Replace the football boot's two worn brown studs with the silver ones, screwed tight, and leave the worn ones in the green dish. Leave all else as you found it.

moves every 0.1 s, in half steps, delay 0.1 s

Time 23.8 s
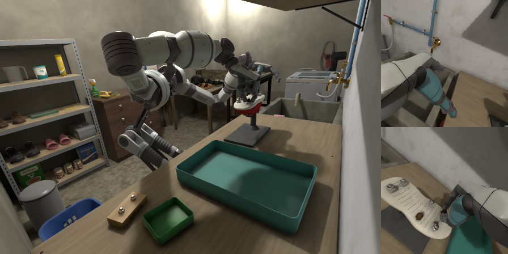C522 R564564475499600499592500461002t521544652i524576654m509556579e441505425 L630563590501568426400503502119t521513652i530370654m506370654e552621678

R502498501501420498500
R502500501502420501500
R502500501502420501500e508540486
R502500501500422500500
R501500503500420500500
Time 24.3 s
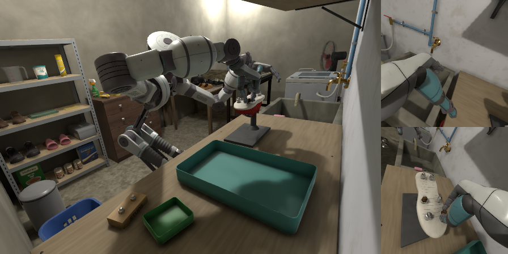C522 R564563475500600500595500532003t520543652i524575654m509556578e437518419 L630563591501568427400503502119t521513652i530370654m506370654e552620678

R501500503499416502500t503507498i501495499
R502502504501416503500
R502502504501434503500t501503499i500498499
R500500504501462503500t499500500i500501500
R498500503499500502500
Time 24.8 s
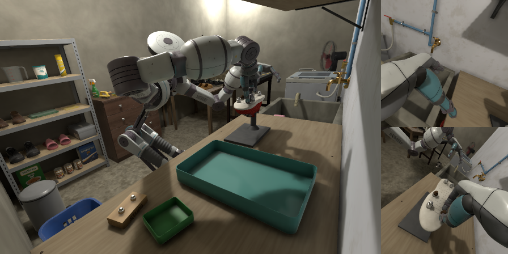C522 R565563475501600500550499587004t522541653i524574654m509556578e448520419 L630563590501568427400503502119t521513652i530370654m506370654e552620678

R499502502499534502500t499501499i500502500
R497502501499560502500t500501499
R497500501500574500500t500500499i499502500e452502495
R497500501500580500500
R497500501500582500500i500500501
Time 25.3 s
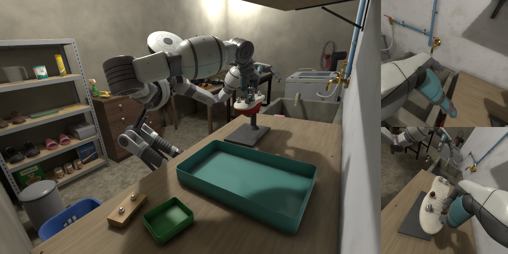C522 R564563475500600500576500565007t521540652i524577654m509556578e441520419 L630563591501568426400503502119t521513652i530370654m506370654e552620678

R497500501500582500500i500499500
R499500502498580499500
R500500500498582499500e503460515
R498500499498582499500
R498502499498586499500
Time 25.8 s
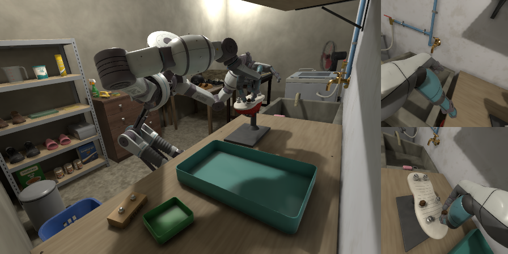C522 R564563475500600501600501492007t521539652i524577654m509556578e437511422 L630563591501568426400503502119t521513652i530370654m506370654e552621678

R500500500498590499500
R499500502497596501500e565408552
R499500502497604501500
R500502500497612501500
R498502499499616502500i500498499
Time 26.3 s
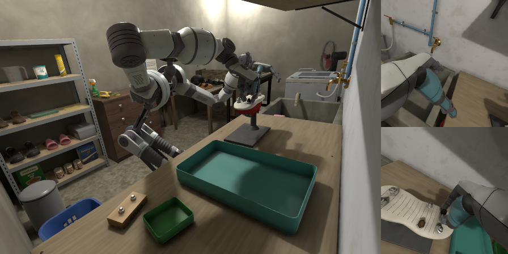C522 R564563476500600502568501427007t521540652i523578654m509556578e449494432 L630563591501568427400503502119t521513652i530370654m506370654e552620678

R497502501498616503500i500497499
R499500502498616503500e607446583
R499502502496614502500t501498501i500502500m500498510
R499502502496586502500t501501501i500503501m500499515
R499500502498548503500
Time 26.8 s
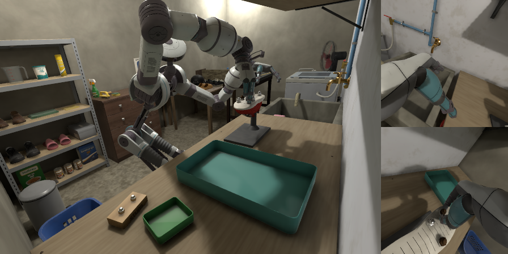C522 R564564476501600501466502406008t521539653i523579654m509554584e476476454 L630563591501568427400503502119t521513652i530370654m506370654e552620678

R498498499498518503500t500504500i499502500
Rt500501500i499500500
Rt500502499i500496499m500500499
Rt500499500i500500501m499500500
Rt500502500i500498500
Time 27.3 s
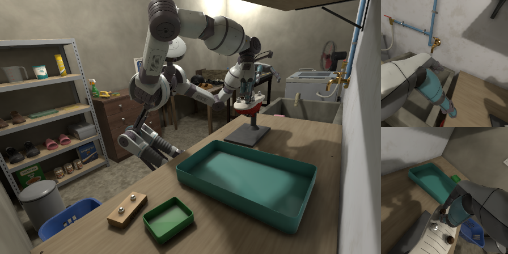C522 R563564476500600500454500411006t522541653i523581655m509555593e478476456 L630563591501568427400503502119t521513652i530370654m506370654e552620678

R498500499500494500500i501496501
R498498499500472500500i501494500
R498498499500446500500t500499500i500499499e463512469
R501498498500416500500t500503499i500496498m501500499
R501500498500396500500t500506498i501492497m501499496
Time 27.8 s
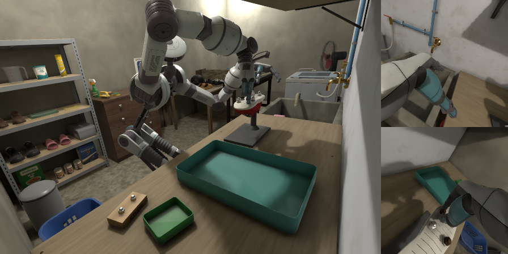C522 R563563476499600500472500404004t522542653i524578656m508555593e475476453 L630563591501568426400503502119t521513652i530370654m506370654e552620678

R499498497499386497500t500507498i501492498
R498498499499386497500m500500496e393576410
R498498499501390498500m500500496
R501498498501394498500m500500496
R500498500502400497500m500500496
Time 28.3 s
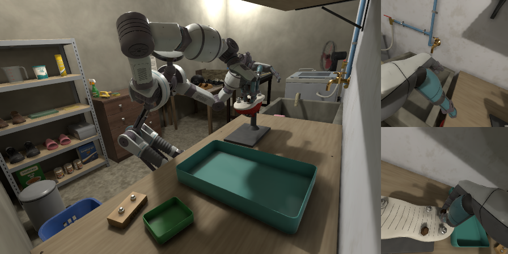C522 R563564475499600499563500422001t522544652i524577654m509554588e452491434 L630563591501568426400503502119t521513652i530370654m506370654e552621678

R500498500502406497500i501493498m500500496
R502498501503412499500t501505499m500500496e453584458
R502498501503418499500m500500496
R502498501501420498500
R502498501501420498500t502507498m500501497
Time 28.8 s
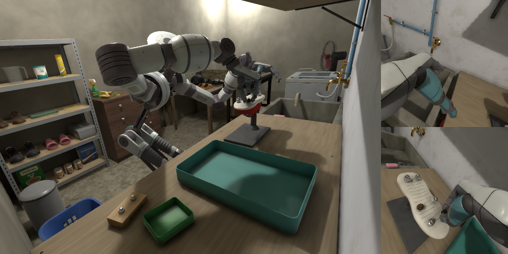C522 R564564475499600499600501493002t520543653i524576654m509554581e437512421 L630563590501568427400503502119t521513652i530370654m506370654e552620678

R502498501500422500500
R502500501502422501500
R501500503502420501500e537520496
R501500503501416503500
R502500504499418502500t502506498i500496499
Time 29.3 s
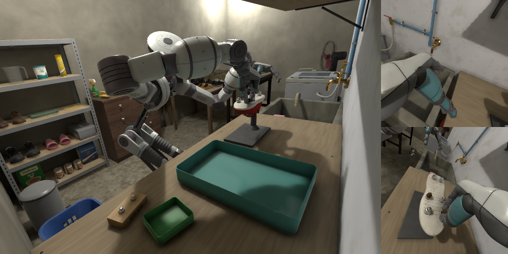C522 R564563475500600500580500560003t521542653i524575654m509555578e440519419 L630563590501568427400503502119t521513652i530370654m506370654e552620678

R501500505500440500500t501502500i500498500
R500500504499468502500t499500500i500501500
R499500502501506503500
R499500502501540503500t499501500i500502500
R500500500499564502500t500501499i500502500
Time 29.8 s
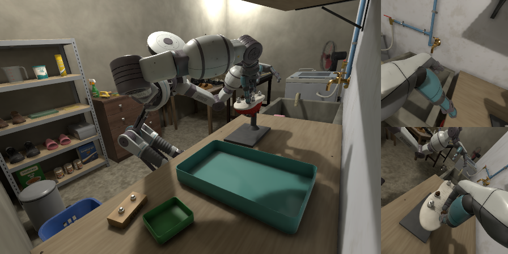C522 R564563475500600501554499584006t521539654i524575654m509555578e446519419 L630563591501568427400503502119t521513652i530370654m506370654e552621678

R498500499500576500500t500500499i499502500
R497500501500582500500i500501500e455498497
R497500501501582498500
R500500500499580497500t501500500
R500500500498580499500
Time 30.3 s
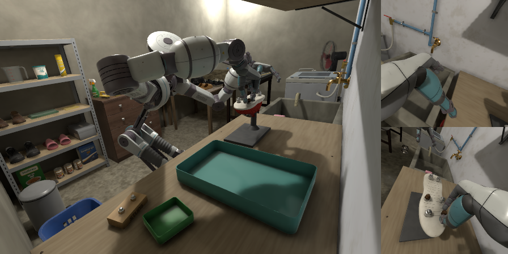C522 R564563475499600501593500538007t520539653i524577654m509555578e437518419 L630563591501568426400503502119t521513652i530370654m506370654e552620678

R499500502498582499500
R499500502498582499500t500499500m500500502
R497500501498586499500
R500502500499592502500m500499503e552418542
R500502500497596501500t500499500m500500502
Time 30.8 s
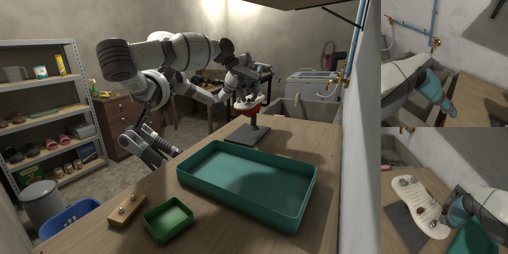C522 R564563475500600501594500467008t521538653i524578654m509555580e439505424 L630563591501568427400503502119t521513652i530370654m506370654e552620678

R500502500497604501500m500500502
R499500502497612501500i499500500m500500502
R499500502499616502500
R499500502498618503500e611430591
R500500500498618503500i500498500
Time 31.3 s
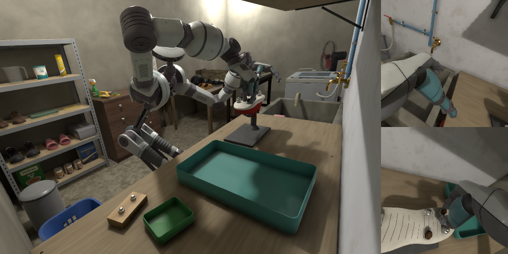C522 R563564476501600502520502402009t521537653i523579655m509555583e464479446 L630563591501568427400503502119t521513652i530370654m506370654e552620678

R500502500496610502500i500501500m499500510
R500500500496576502500t501504500
R500498500498540503500
R498498499
R498500499499504502500t500503500
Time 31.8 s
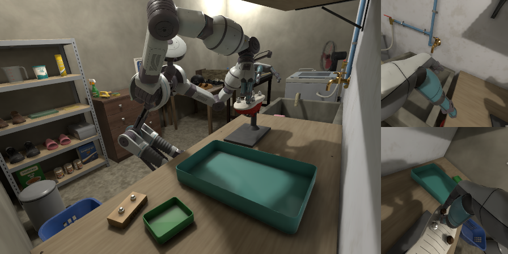C522 R564563476501600501454501411007t521541653i523580655m508555593e478474456 L630563591501568427400503502119t521513652i530370654m506370654e552620678

hold
Rt501500500i500498500
Rt501503499i501494499m500500497
R498500499500490500500t501506498i501492498m500499496
R499500497500468500500i501493498e479508481
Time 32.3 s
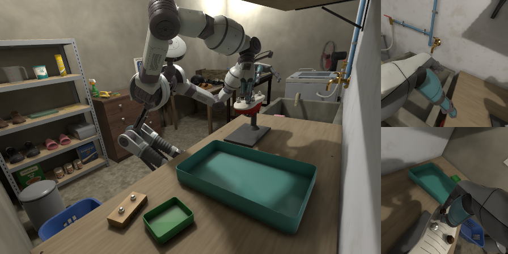C522 R563564476500600500454500411004t522542653i524579655m508555592e478474457 L630563591501568427400503502119t521513652i530370654m506370654e552620678

R499498497498440499500m501500496
R499498497498410499500m501500496
R499498497498392499500m500500496e411540427
R499498497500386500500m500500496
R501498498501388498500t501505499m500500496
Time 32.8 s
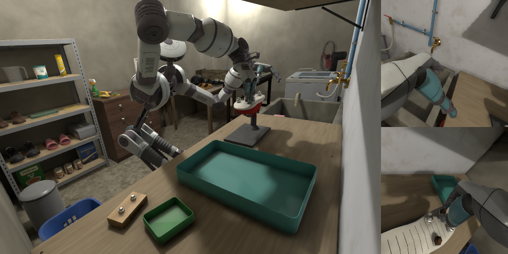C522 R563564475499600500512500401002t521543652i524577654m509554586e465479446 L630563591501568426400503502119t521513652i530370654m506370654e552621678

R503498499501392498500m500500496
R502496501501396498500m500500496
R500496500501402498500m500501497e423602434
R500498500501408498500
R501500498501414498500m500501499
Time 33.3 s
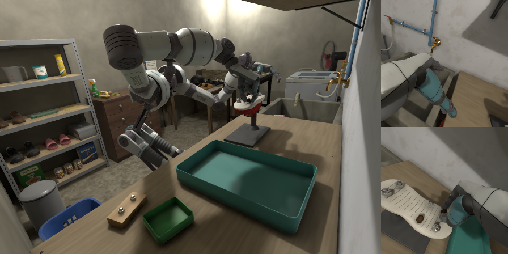C522 R564564475499600499588500452002t521544652i524577654m509555580e442500427 L630563591501568426400503502119t521513652i530370654m506370654e552621678

R502498501501418498500
R502498501503420499500
R502500501502422501500
R502500501502422501500t501506498e514538487
R502500501500420500500
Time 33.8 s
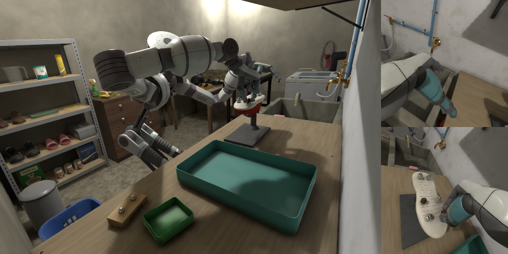C522 R564563475500600499597500524002t521543653i524576654m509556579e436515420 L630563591501568427400503502119t521513652i530370654m506370654e552620678

R502502501500418500500
R502502501499416502500
R502502504501422503500t501505499i500497500
R502502504501444503500t500501500i500499500
Rt499500500i500501500
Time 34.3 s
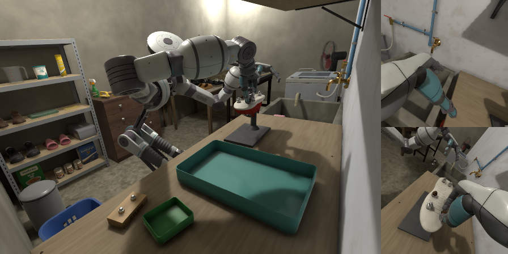C522 R564563475501600500553499585004t522541653i524575654m509556579e447519420 L630563590501568427400503502119t521513652i530370654m506370654e552620678

R499502502499514502500t499500500i500502500
R499502502499546502500i500502500
R497502501499566502500i500501500
R498500499500574500500t500501499i500499500
R498500499500578500500i500498500e459494499
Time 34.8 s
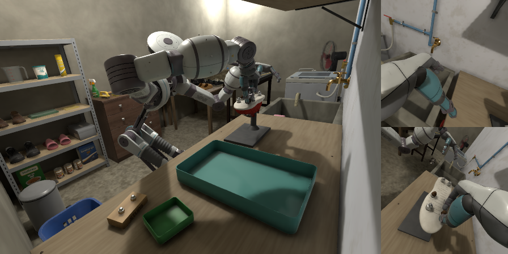C522 R564563475500600500575500567006t521540653i524577654m509556579e440518419 L630563591501568426400503502119t521513652i530370654m506370654e552621678

R499500502500580500500t500501499
R499500502500580500500
R499500502498580499500t501502500
R498500499498582499500e503454518
R498500499498584499500
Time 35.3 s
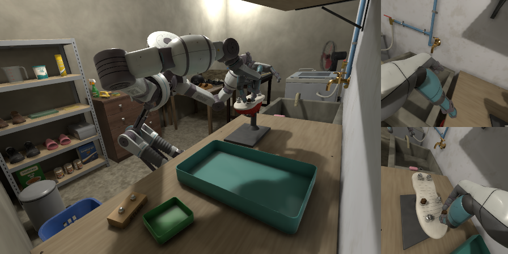C522 R564563475499600501600501510005t521541652i524576654m509556579e436513421 L630563591501568426400503502119t521513652i530370654m506370654e552620678

R498502499498586499500t500499500i500498499
R497500501498590499500
R499500502497596501500t500499500e568404558
R499502502499606502500
R499502502499614502500i501497499
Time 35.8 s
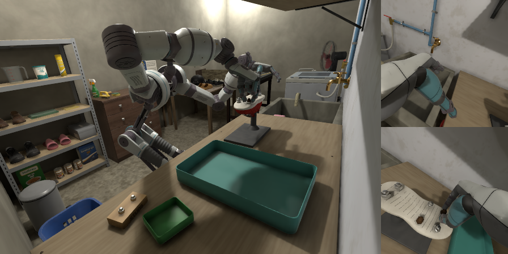C522 R564563475501600502577501437006t522541653i524577654m509556579e445495430 L630563591501568427400503502119t521513652i530370654m506370654e552620678

R499502502498616503500i501496499e613422585
R498500503498616503500e616460568
R499502502498616503500
R497502501498608503500i499503501m500499514e593480559
R498500503497574505500t500502501i499505501
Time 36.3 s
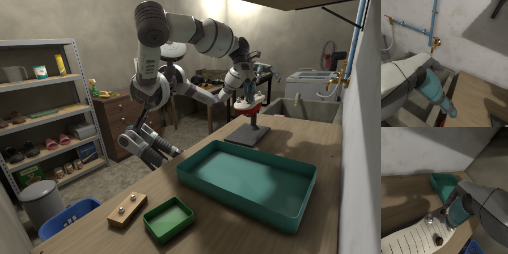C522 R564564475502600502487502401005t522541652i524576654m509556579e470479448 L630563590501568427400503502119t521513652i530370654m506370654e552620678

R498500503498536503500t500501500i499501500
Rt500504499i500495499m500500501
Rt500506498i501491498m500500496
Rt500505499i501494499
Rt500502500i500499500m500500496
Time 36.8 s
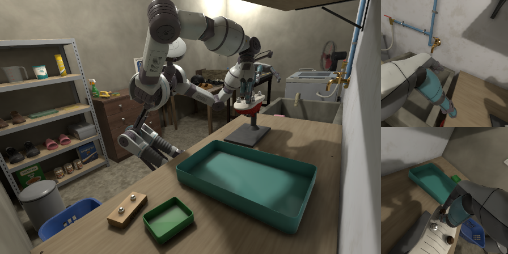C522 R563563475501600500454500411003t522542653i524577654m509554590e478477453 L630563591501568427400503502119t521513652i530370654m506370654e552620678

R500500500499496502500t500501500m500500496
R501500498500476500500
R501500498500448500500t500502499
R499500497500418500500i500497499e439522450
R499498497500398500500t500503499
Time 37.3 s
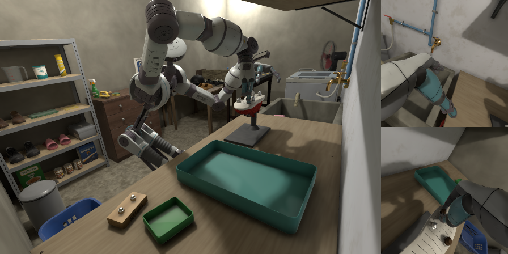C522 R564564475500600500478500403003t522542653i523578654m509554585e472479449 L630563591501568426400503502119t521513652i530370654m506370654e552620678

R499498497500388500500i500496499m500500499
R499498497499386497500t500504499m500501498
R499498497499388497500i500496499m500501497e395592413
R499498497501392498500t501506499i501495499m500500497
R501498498501400498500i501494499m500500497
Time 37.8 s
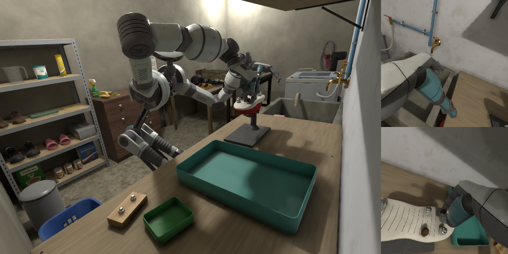C522 R564564475499600499561500421003t522543652i524577654m509555583e452492433 L630563591501568426400503502119t521513652i530370654m506370654e552620678

R501498498502406497500m500500497
R502498501504412498500t500506498m500501498
R502498501503416499500t500507498i501493498
R503498499501420498500e481560477
R502498501501420498500t501507498
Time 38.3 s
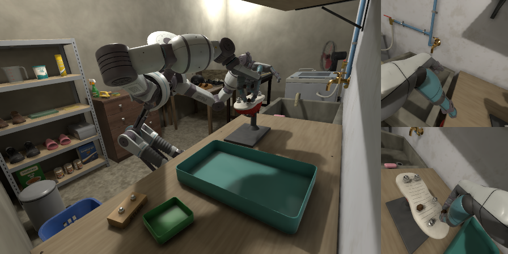C522 R564564475499600499600501499002t521543653i524576654m509556579e437515420 L630563590501568427400503502119t521513652i530370654m506370654e552620678

R502498501502420501500
R502500501502422501500
R503500502502420501500
R501500503500418500500
R502500504500416500500t502507499i501495499
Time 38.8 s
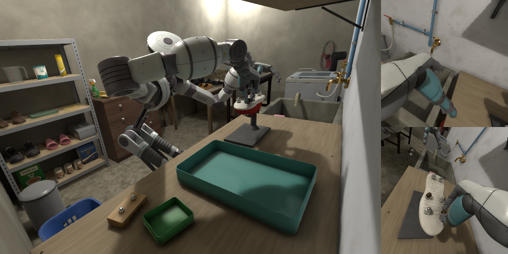C522 R564563475500600500576500565003t521542653i524575654m509556579e442520419 L630563590501568427400503502119t521513652i530370654m506370654e552620678

R502500504501436503500t501503499i500498499
R501500503501466503500t500501500i500501500
R499500502499504502500t499501499e501506498
R499500502499536502500t499501499i500502500
R497502501501562503500t500500499i500502500
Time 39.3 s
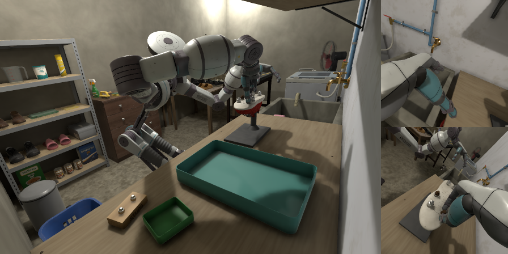C522 R564563475501600500553500585005t521540653i524576654m509556579e446520419 L630563591501568427400503502119t521513652i530370654m506370654e552620678

R498500499500576500500t500499499i499503500
R497500501501582498500i500501500
R497498501501582498500
R497498501500580500500t501500500i500499500e476482505
R500498500498580499500t501499500m500499502
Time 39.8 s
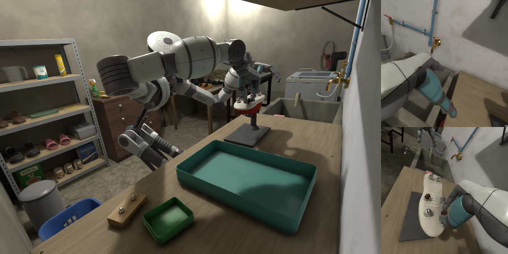C522 R564563475499600501594500533008t521539652i524578654m509556579e436517419 L630563591501568426400503502119t521513652i530370654m506370654e552620678

R500500500498582499500t500498501i499500501m500499504
R500500500498584499500m500500502
R499500502498586499500i500501500m500501505
R499500502498590499500t500499500m499500505e548420540
R500500500497596501500i500501500m499500505
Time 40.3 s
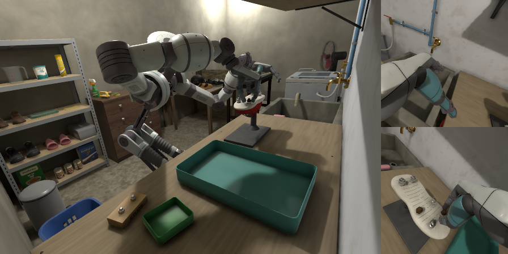C522 R564563475500600501595501468010t521537653i523578655m509555582e439507424 L630563591501568427400503502119t521513652i530370654m506370654e552620678

R500502500497604501500
R502500501497612501500m500500503e600402579
R501500503497616501500
R500500500498616503500m500500503
R500502500498616503500m500500503
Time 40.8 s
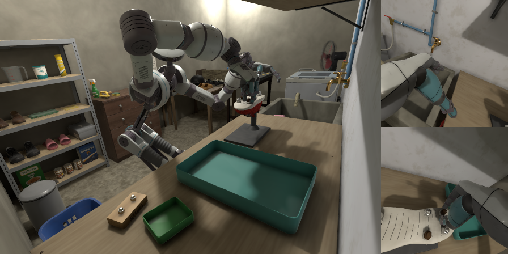C522 R564563475501600502522501402011t521536653i523580655m508555589e464481444 L630563591501568427400503502119t521513652i530370654m506370654e552620678

R500500500498612503500i500498500m500499504
R500498500496582502500t500504500i500495500e567482548
R500498500496544502500i500494500m500500501
Ri500499500
R498500499499504502500t500503500
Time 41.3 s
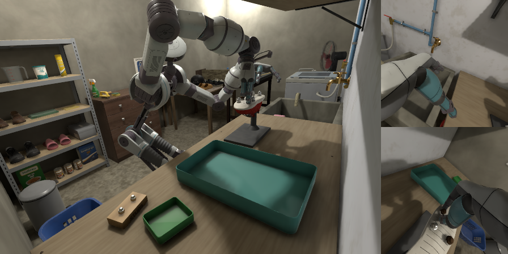C522 R564563475500600500454500411006t521540653i523577656m508554593e478476454 L630563591501568427400503502119t521513652i530370654m506370654e552620678

Rt500503500
Rt500499500i500498499
R500500500500498500500t500502499i501494498m500500499
R498500499500480500500t501505498i502490497m500499496
R498498499500454500500i502490498
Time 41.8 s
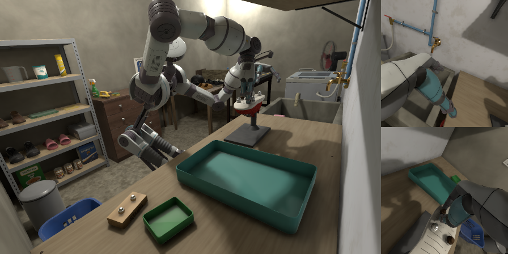C522 R564563475500600500455500411004t521541653i524576655m508555592e477476454 L630563591501568427400503502119t521513652i530370654m506370654e552620678

R499498497500424500500t500505499i501491498m500500496
R501498498501400498500m500500496
R501498498499388497500m500500496e403554420
R500498500499384497500t501506499m500500496
R500498500501388498500m500500496
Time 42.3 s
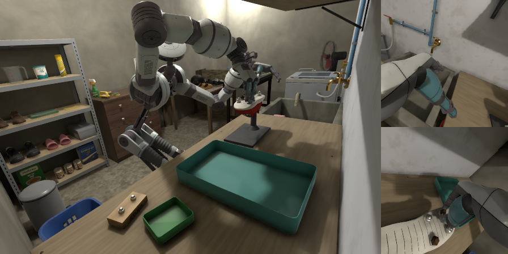C522 R563563475499600500522500402002t521542653i524575655m509554586e463482443 L630563591501568426400503502119t521513652i530370654m506370654e552620678

R500498500501392498500m500500496
R501498503501400498500m500500496
R501498503501406498500t501505498e429594442
R501498503501410498500m500501498
R500498500504414498500m500502498
